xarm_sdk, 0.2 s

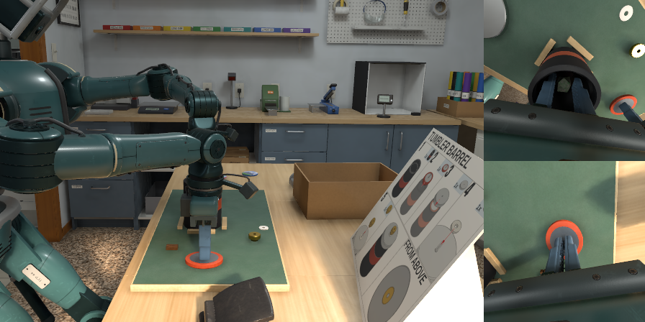R 499 -251 36, -1 0 -100, 0 -100 0, 4. L 482 -57 90, 0 0 -100, 43 -90 0, 28. Base. Camera 548 -1036 408, 2 97 -24, 100 -2 1
right.set_servo_cartesian([498.8, -250.5, 35.5, 179.9, 0.5, 0.0])
right.set_gripper_position(34)
left.set_servo_cartesian([482.4, -57.5, 89.7, 179.9, -0.1, 25.5])
left.set_gripper_position(217)
base.move(0.0, 0.0, 0.0)

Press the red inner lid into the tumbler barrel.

right.set_servo_cartesian([498.4, -248.6, 47.5, 179.8, 0.4, -0.1])
right.set_gripper_position(48)
left.set_servo_cartesian([482.4, -57.5, 120.7, 180.0, -0.1, 25.5])
base.move(0.0, -0.2, 0.0)
